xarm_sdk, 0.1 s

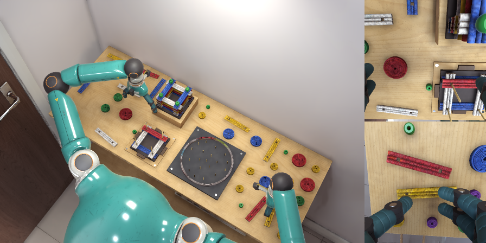R 371 -390 84, 1 0 -100, 99 15 1, 32, tips 0 -25 146, 12 24 147, -12 24 147. L 461 261 129, -1 0 -100, -2 -100 0, 126, tips 0 74 145, 12 -73 147, -12 -73 146. Base. Camera -188 -398 1612, 39 27 -88, 54 -84 -2
right.set_servo_cartesian([370.8, -389.6, 84.5, 179.5, -0.2, 98.5])
right.set_gripper_position(214)
right.move_thumb(0.0, -25.0, 145.7)
right.move_index(11.5, 24.0, 146.7)
right.move_middle(-11.5, 23.8, 146.6)
left.set_servo_cartesian([461.2, 260.8, 128.7, 179.9, 0.4, -1.4])
left.set_gripper_position(850)
left.move_thumb(0.0, 73.9, 145.2)
left.move_index(11.5, -72.6, 146.6)
left.move_middle(-11.5, -72.6, 146.5)
base.move(0.0, 0.0, 0.0)

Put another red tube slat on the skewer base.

right.set_servo_cartesian([370.7, -389.8, 84.7, 179.5, -0.2, 98.5])
right.set_gripper_position(215)
right.move_thumb(0.0, -25.1, 145.7)
right.move_index(11.5, 23.4, 146.6)
right.move_middle(-11.5, 23.4, 146.5)
left.set_servo_cartesian([487.4, 306.3, 128.7, 180.4, 0.5, -1.9])
left.move_thumb(0.0, 73.3, 145.3)
left.move_index(11.5, -71.7, 146.8)
left.move_middle(-11.5, -72.5, 146.5)
